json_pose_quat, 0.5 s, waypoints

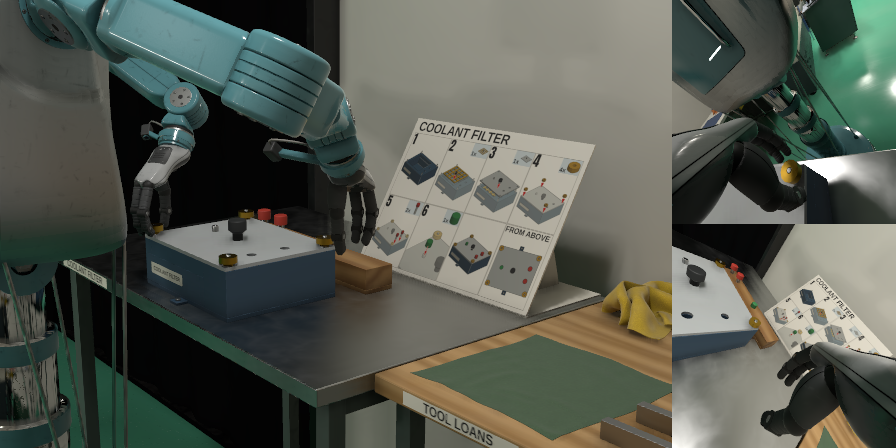R 416 -284 147, 0 0 -100, 91 41 0, 49, tips 16 15 124, 23 79 125, 6 79 125. L 303 125 109, 0 1 -100, 84 55 1, 47, tips 15 -16 124, 24 -77 125, 6 -77 126. Base. Camera -445 -1349 511, 60 76 -24, 79 -62 0
{"right": {"position": [0.416, -0.284, 0.147], "rotation": [0.001, -0.543, -0.840, -0.001], "gripper": 0.049, "thumb": [0.016, 0.015, 0.124], "index": [0.023, 0.079, 0.125], "middle": [0.006, 0.079, 0.125]}, "left": {"position": [0.303, 0.125, 0.109], "rotation": [0.001, -0.476, -0.879, -0.004], "gripper": 0.047, "thumb": [0.015, -0.016, 0.124], "index": [0.024, -0.077, 0.125], "middle": [0.006, -0.077, 0.126]}, "base": [0.000, 0.000, 0.000]}

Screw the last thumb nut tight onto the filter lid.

{"right": {"position": [0.415, -0.284, 0.147], "gripper": 0.048, "thumb": [0.016, 0.016, 0.124], "middle": [0.007, 0.079, 0.125]}, "left": {"position": [0.303, 0.126, 0.108], "rotation": [0.003, -0.172, -0.985, -0.003], "index": [0.024, -0.078, 0.125], "middle": [0.006, -0.078, 0.126]}, "base": [0.000, 0.001, 0.000]}
